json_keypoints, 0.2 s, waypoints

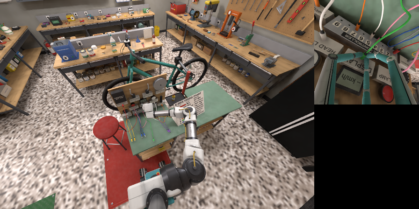R 737 -90 153, 61 8 -79, -13 99 0, 4, tips 0 -19 198, 5 1 200, -2 1 200. Base. Camera 10 -30 1165, 57 -17 -80, -30 -95 -1
{"arm": {"points": [663.5, -99.2, 247.2, 738.6, -101.8, 152.8, 735.5, -77.7, 152.8], "thumb": [0.0, -18.5, 197.8], "index": [4.6, 0.9, 199.7], "middle": [-2.3, 0.7, 199.7]}, "base": [0.0, 0.0, 0.000]}

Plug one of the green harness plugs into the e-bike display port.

{"arm": {"points": [659.7, -98.8, 248.1, 737.1, -115.6, 154.1, 730.2, -62.8, 154.1], "thumb": [0.0, 3.3, 190.9], "index": [-27.6, -15.9, 181.7], "middle": [29.3, -17.1, 181.8]}, "base": [0.1, 0.0, 0.000]}
